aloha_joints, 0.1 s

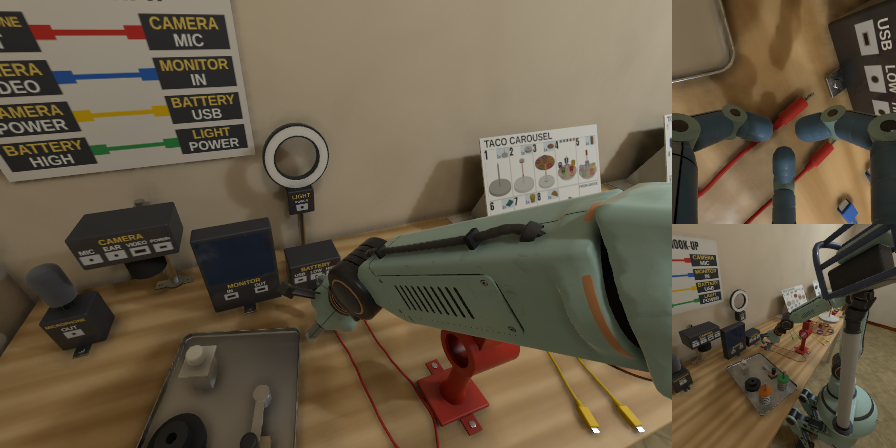R joints -13 -11 127 -18 20 81, 452 83 30, 51 6 -86, 53 -81 26, 20, tips 0 -18 132, 16 9 132, -16 9 132. Torso joints 25. Base. Camera 106 182 486, 78 -26 -56, -32 -95 0
[-0.234, -0.196, 2.223, -0.311, 0.346, 1.406, 0.14, 0.000, -0.018, 0.132, 0.016, 0.009, 0.132, -0.016, 0.009, 0.132, 0.025, 0.000, 0.000, 0.000]

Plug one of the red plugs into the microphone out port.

[-0.212, -0.140, 2.228, -0.315, 0.282, 1.399, 0.14, 0.000, -0.018, 0.132, 0.016, 0.009, 0.132, -0.016, 0.009, 0.132, 0.025, 0.000, 0.000, 0.000]
